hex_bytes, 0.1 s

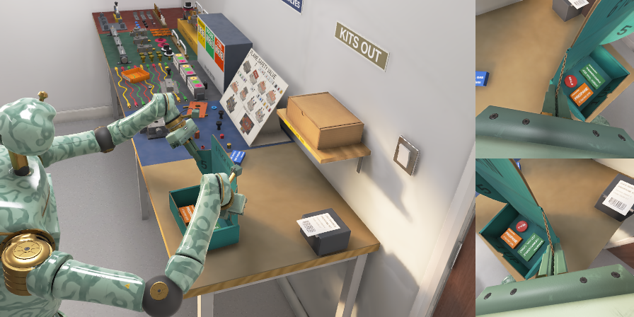R 19 887 1052, 22 80 56, 95 -4 -31, 2. L -96 888 1325, 56 79 -25, -44 4 -90, 2. Base. Camera 1907, 2 56 83, 100 -4 0

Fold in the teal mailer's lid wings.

7EC7BB80775C83E8ABFFF7EA83D80887F82D758FFE800800800
